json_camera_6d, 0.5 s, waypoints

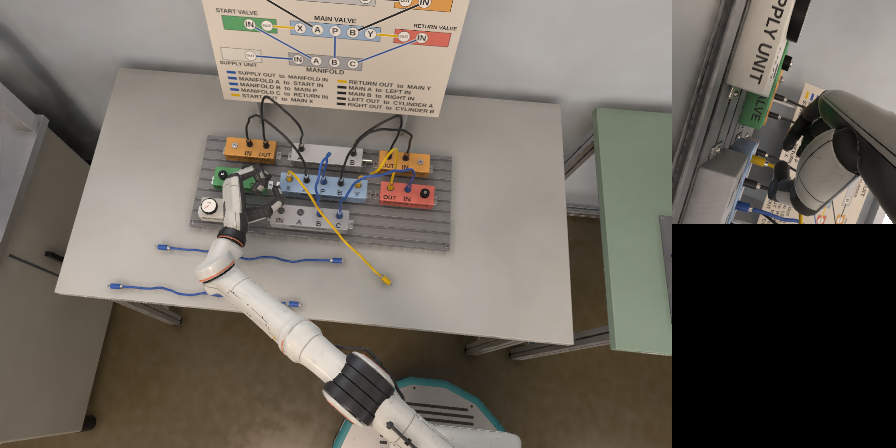R -150 -109 1239, 75 -46 48, -59 -79 16, 7, tips 24 46 155, 25 88 156, 9 62 105, -14 57 94, -30 55 84. Base. Camera 1230, 0 -32 -95
{"arm": {"position": [-0.150, -0.109, 1.239], "rotation": [-0.303, 0.406, 0.862, -0.591, -0.790, 0.164], "gripper": 0.007, "thumb": [0.024, 0.046, 0.155], "index": [0.025, 0.088, 0.156], "middle": [0.009, 0.062, 0.105], "ring": [-0.014, 0.057, 0.094], "little": [-0.030, 0.055, 0.084]}, "base": [0.000, 0.000, 0.000]}

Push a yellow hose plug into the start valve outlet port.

{"arm": {"position": [-0.199, -0.054, 1.172], "rotation": [-0.363, 0.416, 0.834, -0.894, -0.409, -0.185], "gripper": 0.007, "thumb": [0.024, 0.046, 0.155], "index": [0.025, 0.087, 0.156], "middle": [0.009, 0.062, 0.105], "ring": [-0.014, 0.057, 0.094], "little": [-0.030, 0.056, 0.085]}, "base": [0.000, 0.000, 0.000]}
